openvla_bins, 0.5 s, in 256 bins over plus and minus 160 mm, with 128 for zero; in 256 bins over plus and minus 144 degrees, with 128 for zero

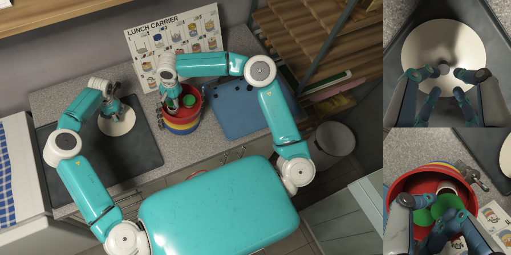R -77 -105 1127, 0 43 90, -42 -82 39, 47, tips 0 -28 122, -17 0 78, 0 32 126, 10 0 106. L -328 -54 1236, 0 43 90, 91 -37 18, 31, tips 0 22 123, 23 0 123, 0 -23 123, -22 0 123. Base. Camera 1156, 0 -44 -90

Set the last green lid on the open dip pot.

129 140 150 128 128 128 65 128 128 128 128 128 128 128 128 128 128 128 128 128 128 128 128 128 128 63 128 128 128 128 128 128 128 128 128 128 128 128 128 128 128
